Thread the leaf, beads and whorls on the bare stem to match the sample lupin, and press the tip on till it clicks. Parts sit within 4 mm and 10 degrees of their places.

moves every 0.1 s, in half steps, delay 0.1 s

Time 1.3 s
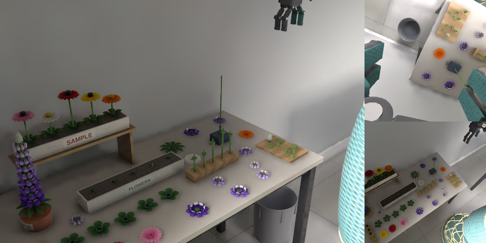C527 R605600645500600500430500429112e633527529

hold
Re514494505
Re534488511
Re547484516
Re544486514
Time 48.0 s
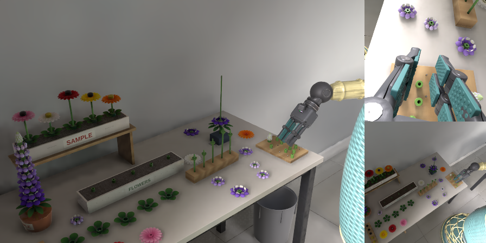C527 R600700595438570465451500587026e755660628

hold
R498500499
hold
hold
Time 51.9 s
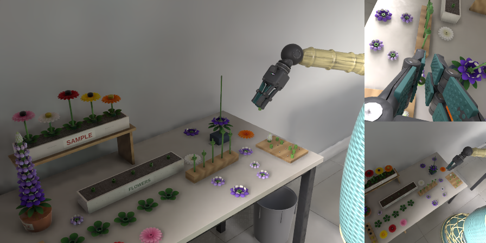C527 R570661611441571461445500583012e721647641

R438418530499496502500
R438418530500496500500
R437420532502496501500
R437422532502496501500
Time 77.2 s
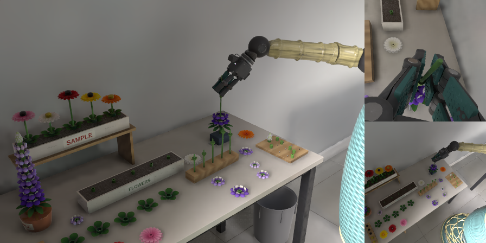C527 R536663628432571483475500597012e694639643

R499566497
R499552497e502530501
R501532498
R500518500500500500510
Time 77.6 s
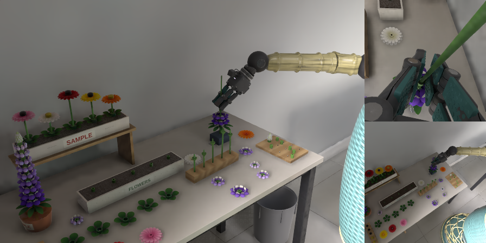C527 R536676628432571483475499597012e695645643

R500504500
hold
hold
hold
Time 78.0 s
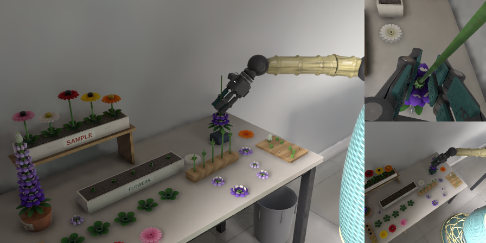C527 R536677628432571483475499597022e695645643

hold
R506496499
R515492503
R533482508
R551476511
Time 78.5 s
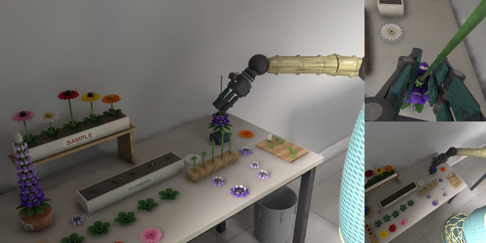C527 R538676628432571483475499597022e699645643

R560474501
R560478483498500499540
R546486454498498499540
R528494427500496500540e524494497
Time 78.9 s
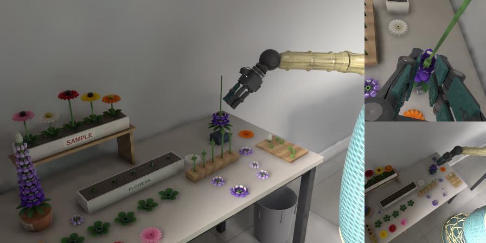C527 R551671627431571483475500597032e710642642

R515502408500496500536e506496499
R507506395500496500500e494496501
R505508391500496500500
R503510390498496499500
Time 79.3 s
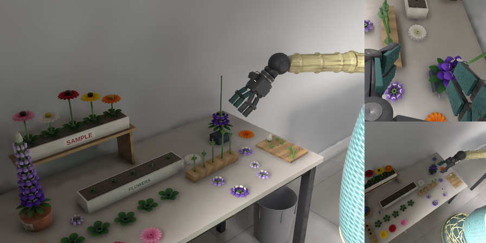C527 R554672606432570481473499596079e710641642

R504510393498496499500
R502512392498496499500e466498503
R497518396500496500500
R490528398500496500500
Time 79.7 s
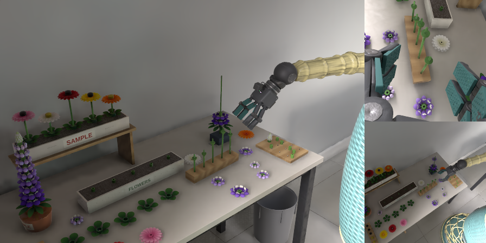C527 R555674583432571479470500596079e703639643

R482536403500494500500
R477544404e426524502
R474548407498496499500e419534497
R473550409498496499500e415536497
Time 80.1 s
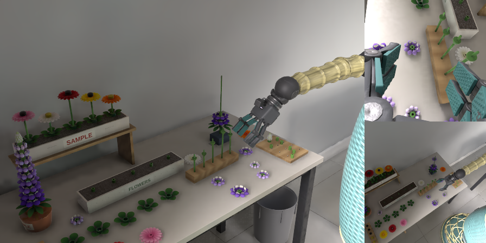C527 R551683562433571477468500595079e686643642

R474548407500496500500e411538492
R476546408
R479552418500496500500
R481548433
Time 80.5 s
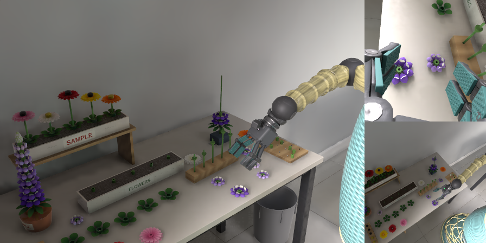C527 R546694542434571476465500594079e668651640

R487546455e457548488
R492538473
R498528489
R501518496
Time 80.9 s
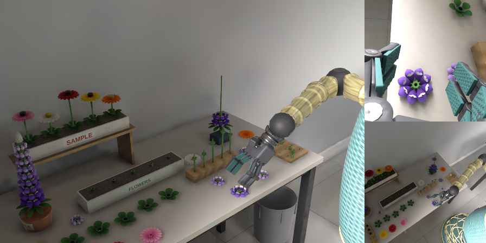C527 R543703533434571475464500593079e661659637

R500508500
hold
hold
hold
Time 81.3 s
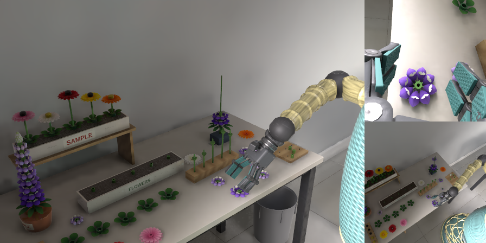C527 R543705533434571475464500593079e661660637

R500502500
R500506500500502500500
R500512500
R500516500500504500500
R500520500
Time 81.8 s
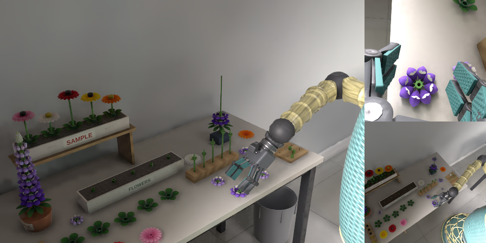C527 R543707533434571476466500594079e661662637

R501522498500502500500
R501520498500502500500
R500516500
R500510500
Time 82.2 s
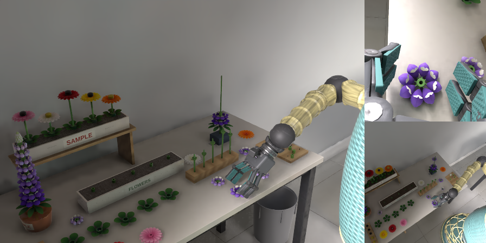C527 R543711533433571477467500595079e661666637

R500506500
hold
hold
R500500500500500500485
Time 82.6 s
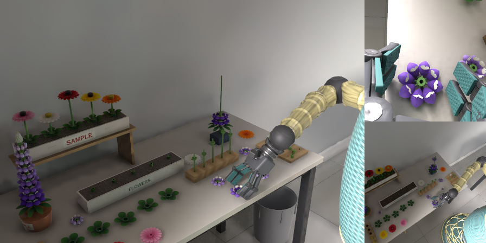C527 R543712533433571477467500595079e661666637

hold
hold
hold
hold
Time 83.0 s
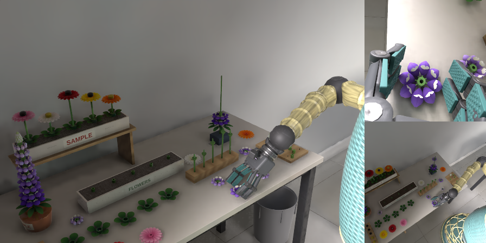C527 R543712533433571477467500595066e661666637

hold
hold
hold
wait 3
R498492499
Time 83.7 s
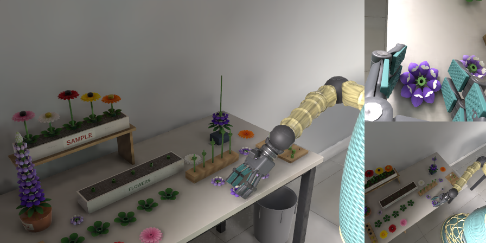C527 R543712533433571477467500595064e661666637

R499482502
R499464509e505478503
R499448519500498500500
R501432534500494500500
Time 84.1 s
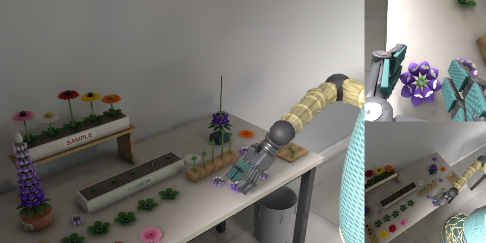C527 R543705536433571477467500594064e662661638

R500420546500494500500
R500414556500494500500e546424515
R499412560500492500500
R497414564500492500500
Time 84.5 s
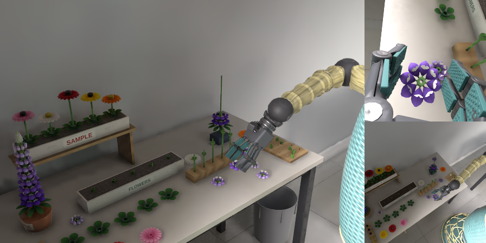C527 R543687547435571473462500593064e672644641

R497412564500492500500e550444505
R498414562500492500500e542460502
R499414565500492500500e538470502
R497420568500492500500
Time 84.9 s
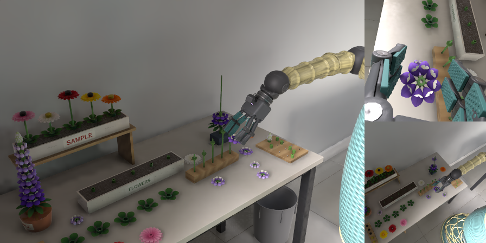C527 R543668561436571469456500590064e681634641

R496428573500492500500
R491432579500492500500
R491438584500492500500
R490442588500490500500
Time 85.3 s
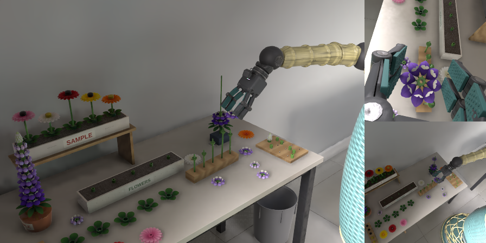C527 R542653578439571465451500587064e687631642

R489444590500490500500e502510501
R489444590500492500500
R487446589500492500500
R488446587502492501500
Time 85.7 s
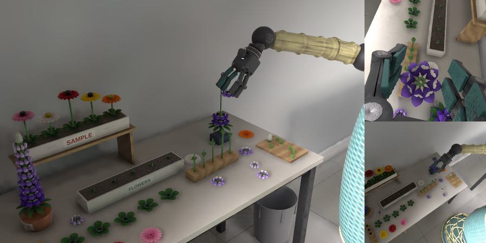C527 R540640598442571460444501583064e687632642

R488450587502492501500
R491462586500494500500
R491476584500496500500
R493494573
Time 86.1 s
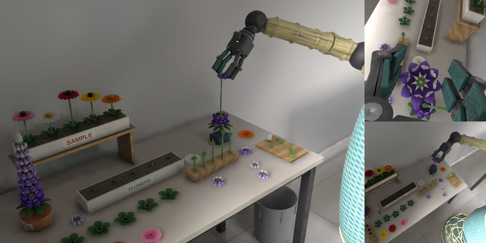C527 R538631617444571457440500580064e683631641

R495506560
R496514541
R497514525
R498512510
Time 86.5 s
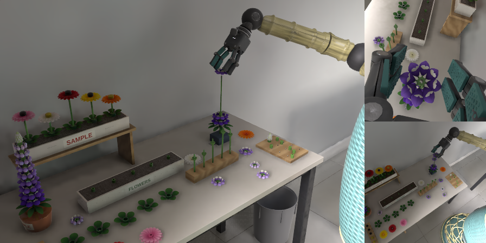C527 R537634627444571457440500580064e682633641

R499508504
hold
hold
hold
R497502498
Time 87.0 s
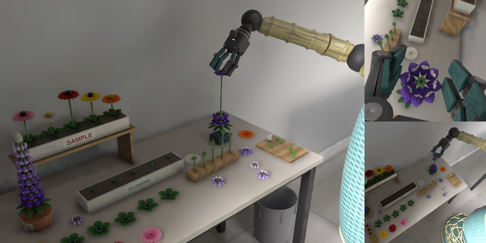C527 R537635627443571458440500580064e682633641

R494504498
R494506498
R498504499
R501504498
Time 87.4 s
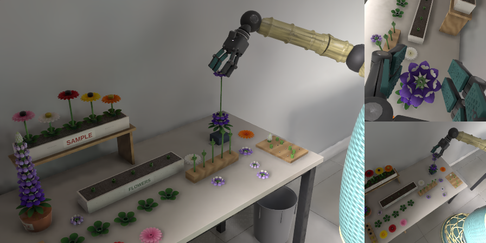C527 R536636627443571458440500580064e681634641

hold
R500506500
R500506500
hold
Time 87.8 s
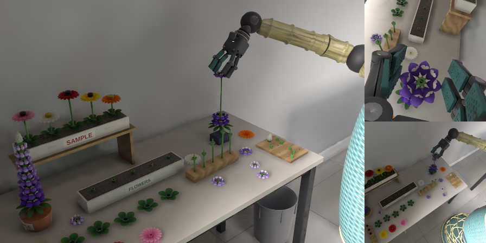C527 R536637627443571458440500580064e682634642

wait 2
R498500499
hold
R500506500
R501514498
R501528498
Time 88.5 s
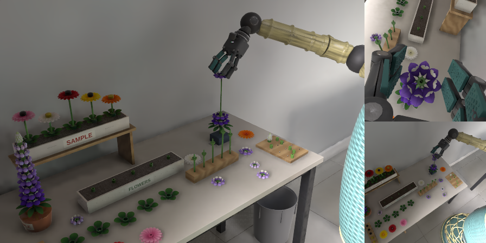C527 R536638627443571458440500580064e682635642

R498540499
R499552497
R499560497e508538503
R501564498
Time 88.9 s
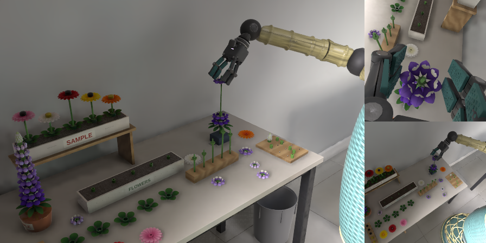C527 R536647627443571458440500580064e684641642

R501564498
R501562498
R501562498
R501562498
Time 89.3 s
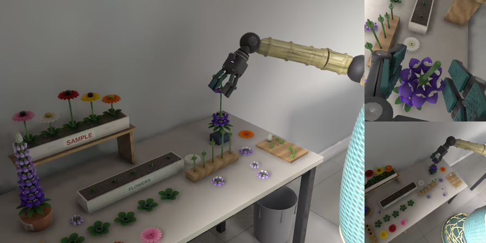C527 R536661627443571458440500580064e685648643

R501560498
R499552497
R498542499
R498528499
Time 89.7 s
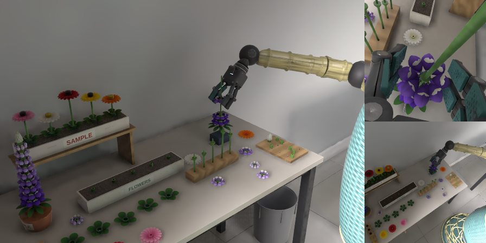C527 R536673627443571458440500580064e686654642

R500514500500500500515
hold
hold
hold
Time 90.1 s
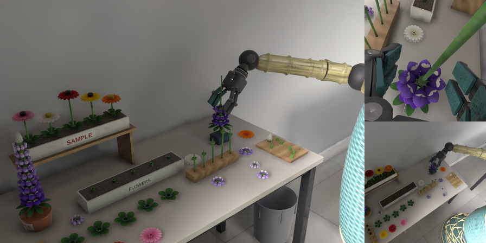C527 R536676627443571457440500580079e687654642

hold
hold
R503496502
R512490508
R526480515
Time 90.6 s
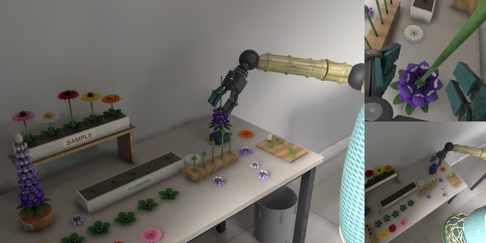C527 R537675628443571458440500580079e688654642

R538472519
R552472512500498500500
R563480500500498500460
R572496477500496500460e564508498
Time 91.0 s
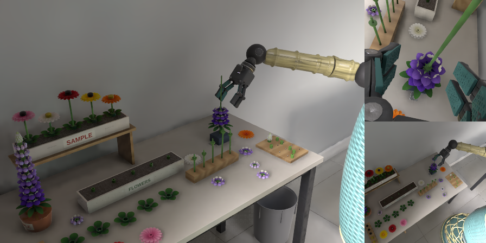C527 R548670630444571457440500580079e698652643

R575510455500496500460e571516496
R575520440500496500460
R576524433500494500483
R577526431498494499500
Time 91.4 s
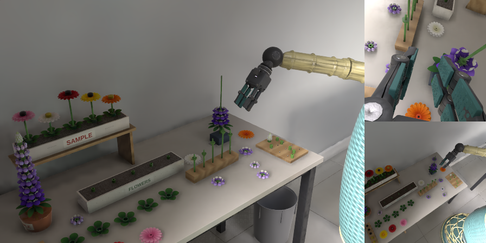C527 R564673619444571456437499578026e714655642

R577526431498494499500
R578526433498494499500
R577526431498494499500e571514481
R576528433498494499500e568516479
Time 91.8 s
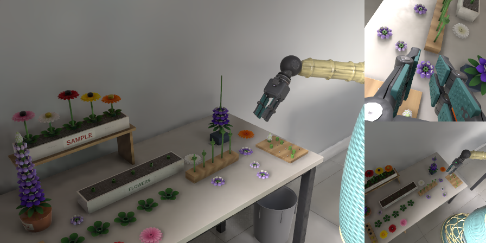C527 R581679604446571454435499576026e731657638

R576530433498492499500e569512477
R573536436e569512475
R568544440500494500500e560518473
R557552449
